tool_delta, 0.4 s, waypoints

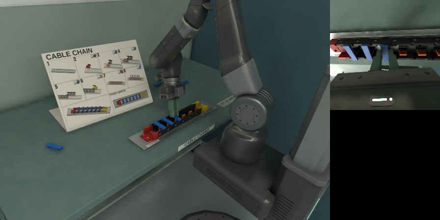R 80 545 879, 15 94 -29, 69 11 71, 15. Base. Camera 593, 4 52 86, 100 -8 0

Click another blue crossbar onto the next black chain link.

R502501508500500500485 B501499500
